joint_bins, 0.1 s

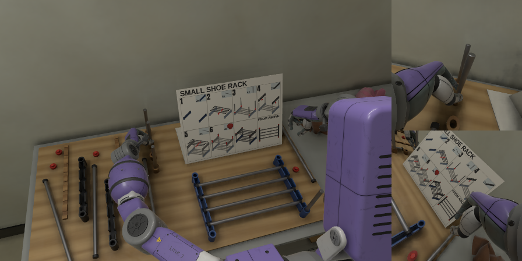R joints 104 59 -70 103 72 -63 19, 575 -217 157, 0 0 -100, 91 42 0, 11, tips 15 28 124, 15 65 126, 7 43 74, -10 40 66. L joints 91 42 -61 45 99 -33 19, 735 321 64, 26 -63 -73, -92 -38 0, 2, tips 15 -33 124, 16 -57 125, 6 -43 70, -10 -40 61. Torso joints 389. Base. Camera 18 352 982, 60 -19 -77, -26 -96 3

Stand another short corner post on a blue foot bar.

128 128 128 128 128 128 128 28 128 128 128 128 128 128 128 128 128 128 128 128 131 131 124 132 127 127 133 0 128 128 128 128 128 128 128 128 128 128 128 128 128 128 128 128
